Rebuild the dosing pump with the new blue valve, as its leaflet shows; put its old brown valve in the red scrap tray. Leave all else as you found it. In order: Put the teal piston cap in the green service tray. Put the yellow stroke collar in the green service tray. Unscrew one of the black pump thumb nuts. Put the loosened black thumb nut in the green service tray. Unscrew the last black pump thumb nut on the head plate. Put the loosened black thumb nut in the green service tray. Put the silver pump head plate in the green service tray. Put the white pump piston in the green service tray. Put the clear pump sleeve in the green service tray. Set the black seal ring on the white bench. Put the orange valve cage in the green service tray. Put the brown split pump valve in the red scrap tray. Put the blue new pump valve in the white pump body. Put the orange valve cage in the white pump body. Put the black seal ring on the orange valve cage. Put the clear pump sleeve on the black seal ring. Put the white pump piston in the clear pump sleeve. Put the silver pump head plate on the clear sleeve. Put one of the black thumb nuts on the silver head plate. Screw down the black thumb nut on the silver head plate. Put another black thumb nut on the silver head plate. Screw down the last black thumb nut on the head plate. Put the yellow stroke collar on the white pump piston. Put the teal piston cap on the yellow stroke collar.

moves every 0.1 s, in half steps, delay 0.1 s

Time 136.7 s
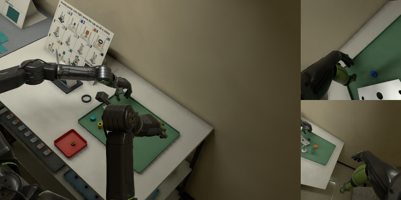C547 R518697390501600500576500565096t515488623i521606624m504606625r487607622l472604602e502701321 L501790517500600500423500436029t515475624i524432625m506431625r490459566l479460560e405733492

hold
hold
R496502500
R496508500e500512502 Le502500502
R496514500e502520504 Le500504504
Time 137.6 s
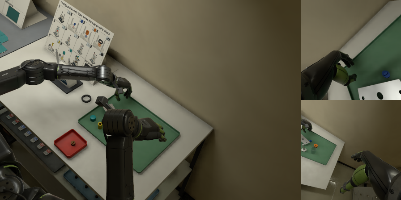C547 R518704390501600500576500565096t515488623i521606624m504606625r487607622l472604602e502708321 L501790517499600500423500436029t515475624i524432625m506431625r490459566l479460560e404737494

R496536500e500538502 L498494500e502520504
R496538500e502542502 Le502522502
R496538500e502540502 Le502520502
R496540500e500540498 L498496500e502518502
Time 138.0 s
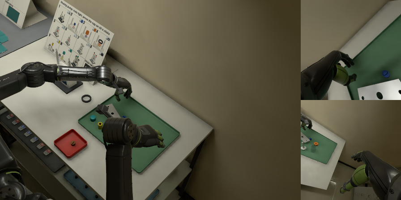C547 R518713390501600500576500565096t515488623i521606624m504606625r487607622l472604602e502717321 L501789517500600500423500436029t515475624i524432625m506431625r490459566l479460560e404741495

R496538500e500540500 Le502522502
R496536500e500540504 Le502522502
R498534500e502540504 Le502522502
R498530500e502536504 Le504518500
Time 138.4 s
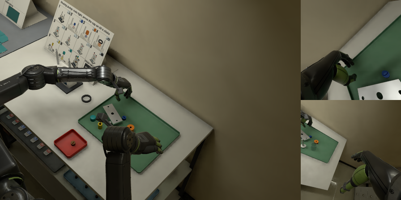C547 R518721390501600500576500565096t515488623i521606624m504606625r487607622l472604602e502726321 L501790517500600500423500436029t515475624i524432625m506431625r490459566l479460560e404746496

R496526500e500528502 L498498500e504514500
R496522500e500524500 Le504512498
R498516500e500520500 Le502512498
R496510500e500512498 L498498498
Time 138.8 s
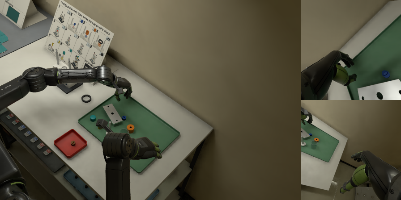C547 R518727390501600500576500565096t515488623i521606624m504606625r487607622l472604602e502731321 L501789517500600500423500436029t515475624i524432625m506431625r490459566l479460560e405748496

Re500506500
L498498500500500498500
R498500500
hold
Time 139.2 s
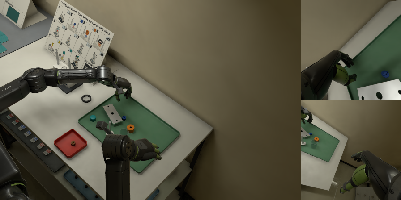C547 R518728390501600500576500565096t515488623i521606624m504606625r487607622l472604602e502732321 L501790517500600500423500436029t515475624i524432625m506431625r490459566l479460560e404749496

hold
L498498498500502500500
L497498494500512500500
L499498488500524500500
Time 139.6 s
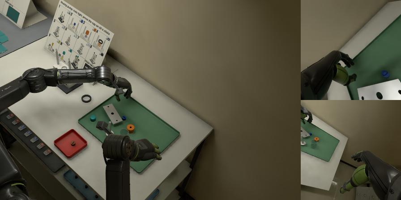C547 R518728390501600500576500565096t515488623i521606624m504606625r487607622l472604602e502732321 L501790516500600500419500441029t515475624i524432625m506431625r490459566l479460560e404749496

L499498486500532500500
L498498484500534498500
L499498486500534498500
L499498486500534500500
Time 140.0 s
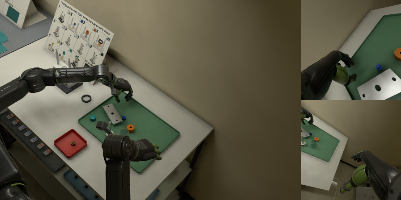C547 R518728390501600500576500565096t515488623i521606624m504606625r487607622l472604602e502732321 L501790513500600500408500461029t515475624i524432625m506431625r490459566l479460560e402751498

L498498484500534500500
L500498484498534500500
L501498486498534500500
L498498484500534498500
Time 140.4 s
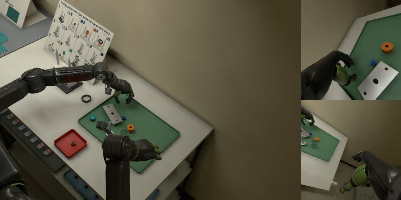C547 R518728390501600500576500565096t515488623i521606624m504606625r487607622l472604602e502732321 L502790510500600500401500486029t515475624i524432625m506431625r490459566l479460560e403752497

L498498484500534498500
L499498486500534500500
L498498484500534500500
L498498484500532500500
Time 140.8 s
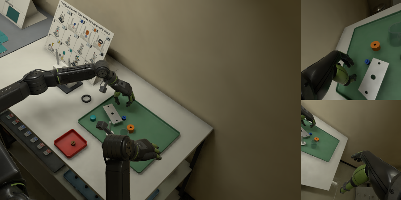C547 R518728390501600500576500565096t515488623i521606624m504606625r487607622l472604602e502732321 L502790506500600500401500512029t515475624i524432625m506431625r490459566l479460560e405752495

L499498486500532500500
L500498484500534498500
L499498486500532498500
L499498488500528500500
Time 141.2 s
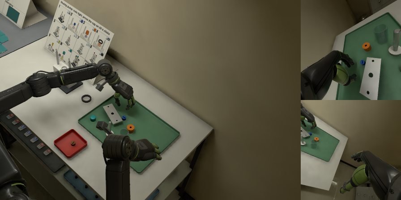C547 R518728390501600500576500565096t515488623i521606624m504606625r487607622l472604602e502732321 L502790503500600500407500536029t515475624i524432625m506431625r490459566l479460560e410752491

L499496492500518500500
hold
hold
hold
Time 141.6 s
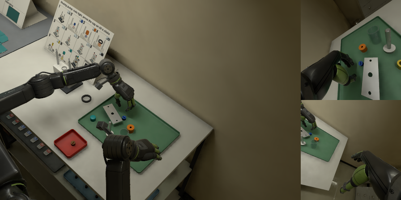C547 R518728390501600500576500565096t515488623i521606624m504606625r487607622l472604602e502732321 L503790502500600500410500543029t515475624i524432625m506431625r490459566l479460560e412750489

hold
L498498482500504500500
L502498462500506500500
L504500457500508500500
L502498464500508500500e502498498
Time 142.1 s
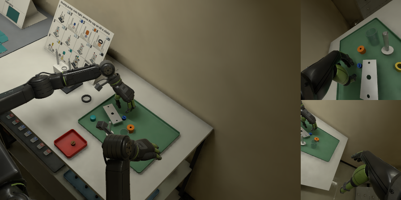C547 R518728390501600500576500565096t515488623i521606624m504606625r487607622l472604602e502732321 L503790497500600500411500546029t515475624i524432625m506431625r490459566l479460560e412752489

L502496476
hold
hold
hold
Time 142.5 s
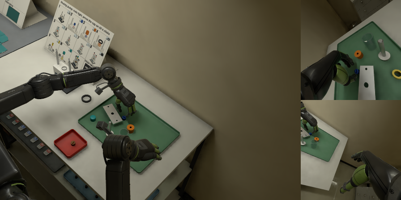C547 R518728390501600500576500565096t515488623i521606624m504606625r487607622l472604602e502732321 L504790493500600500413500548029t515475624i524432625m506431625r490459566l479460560e412751489

L498510498
L498522496
L498532496
L498536500
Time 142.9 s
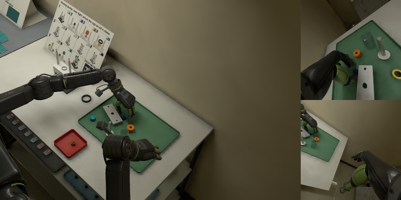C547 R518728390501600500576500565096t515488623i521606624m504606625r487607622l472604602e502732321 L504794492500600500413500548029t515475624i524432625m506431625r490459566l479460560e412754489

L498530500
L498520500
Lt500501501
L496502498
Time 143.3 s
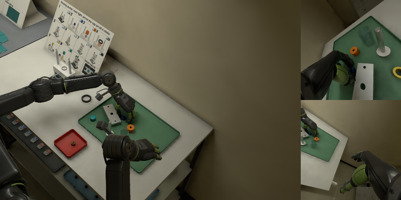C547 R518728390501600500576500565096t515488623i521606624m504606625r487607622l472604602e502732321 L504799492500600500413500548028t515475624i524432625m506431625r490459566l479460560e412756489

hold
Lt501501500
Lt501495500i500504500m500504500
L496496500
L496492500i500505500m501504500
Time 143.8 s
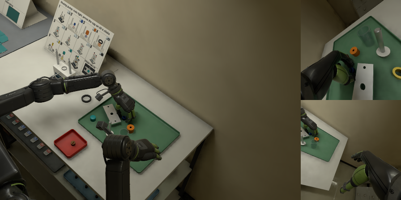C547 R518728390501600500576500565096t515488623i521606624m504606625r487607622l472604602e502732321 L504799492500600500413500548023t514472624i524434625m506434625r490459566l479460560e412756489

L498490500t501495500i500505500m501504500
R496496500 Lt500496500i500505500m500504500
Lt500496500i500505500m500504500
L496498500t500501500i500505500m499500500
